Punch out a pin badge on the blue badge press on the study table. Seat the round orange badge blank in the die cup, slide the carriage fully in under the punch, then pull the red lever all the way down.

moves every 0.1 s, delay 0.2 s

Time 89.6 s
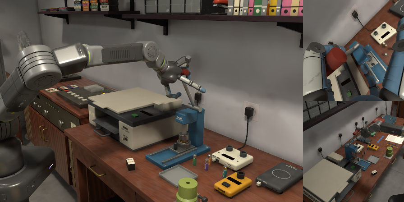C517 R530574531560564548450577460057t500464638i614500629m500537638r385500629e419536446

R467553475498500504500
R473553480498500503500t500501500
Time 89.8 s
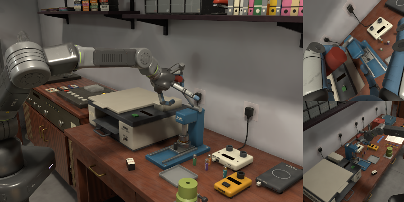C517 R523581526559566547449576459057t500464637i614500629m500537638r385500629e414534441

R479549484498500503500
R484544488498500503500t500502500
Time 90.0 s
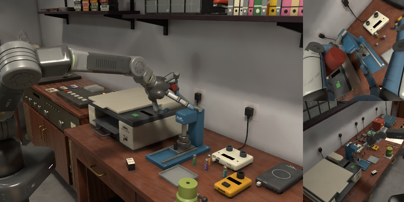C517 R518589522558567547448574458058t500463637i614500629m500537638r385500629e410533437

R489537491
R492530494498500502500
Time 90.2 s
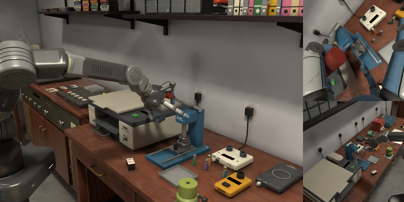C517 R514596519557568546447573458057t500463637i614500629m500537638r385500629e408532435

R495526496
R496523497
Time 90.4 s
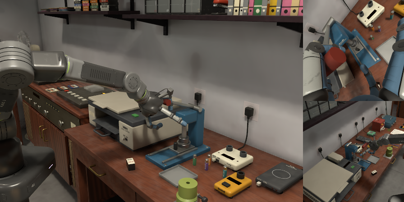C517 R512602518556569545446572457057t500463637i614500629m500537638r385500629e408533435

R497521498499500502500t500502500
R498520498t500503500
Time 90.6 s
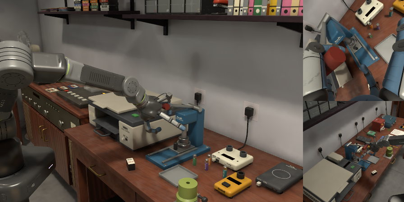C517 R511605517556570545446572457058t500463637i614500629m500537638r385500629e408532435

hold
Rt500504500
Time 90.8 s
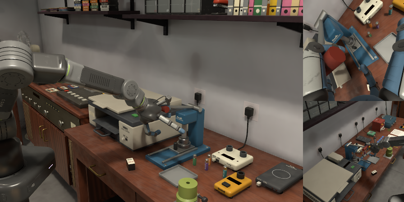C517 R511608516556570545446572457058t500462637i614500629m500537638r385500629e408532435

R500508500
Rt500505500
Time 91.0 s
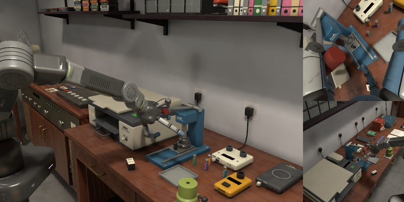C517 R510610516556570545445571457059t500462637i614500629m500537638r385500629e409533435

hold
Rt500506499
R501504500t500505502m500502503
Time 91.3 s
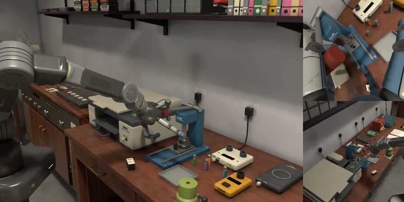C517 R510610516556570545445571457059t500462638i614500629m500537638r385500629e409533435

R502495502499500501500t500498511m500508509
R505484503500500500500t500491512m500513508
R509467507500500499500t500484509m500516505e499498502
